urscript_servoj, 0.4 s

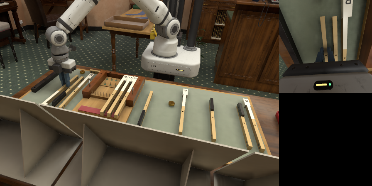R joints 40 46 85 0 50 -38, 535 -392 37, -1 1 -100, 3 100 1, 12. Torso joints 513. Base. Camera 1230 125 529, -81 -19 -55, -25 97 4
servoj([0.6905, 0.8013, 1.4852, 0.0035, 0.8648, -0.6601])
rq_move(227)
set_torso([0.513])
set_base([0.000, 0.000, 0.0000])

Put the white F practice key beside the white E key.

servoj([0.6906, 0.7645, 1.4780, 0.0034, 0.9083, -0.6600])
rq_move(255)
